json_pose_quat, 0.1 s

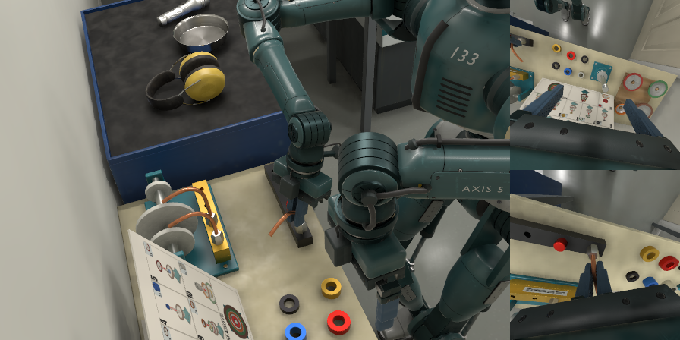R 410 6 76, 21 9 -97, -43 90 -1, 7. L 442 344 339, 0 0 -100, 0 100 0, 110. Base. Camera 653 725 997, -16 -68 -71, -94 33 -10
{"right": {"position": [0.410, 0.006, 0.076], "rotation": [0.115, -0.222, 0.968, 0.022], "gripper": 0.007}, "left": {"position": [0.442, 0.344, 0.339], "rotation": [0.000, 0.000, 1.000, 0.000], "gripper": 0.110}, "base": [0.000, 0.000, 0.000]}

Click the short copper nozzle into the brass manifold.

{"right": {"position": [0.410, 0.006, 0.078], "gripper": 0.000}}
